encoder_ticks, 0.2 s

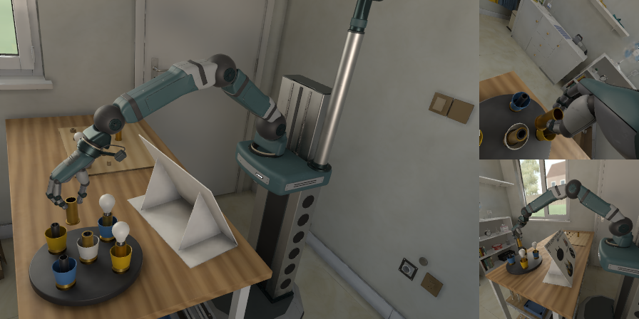R joints -8 46 69 29 0, 769 112 224, -1 0 -100, 99 14 -1, 22, tips 15 27 124, 21 64 125, 5 64 125. Torso joints 614. Base. Camera 878 967 796, -53 -73 -44, -84 52 14
1960,2567,2835,2376,2045,22,15,27,124,21,64,125,5,64,125,614,0,0,2048

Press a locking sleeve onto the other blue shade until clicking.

1920,2641,2704,2424,2051,7,16,40,120,20,56,123,5,59,123,614,0,0,2048
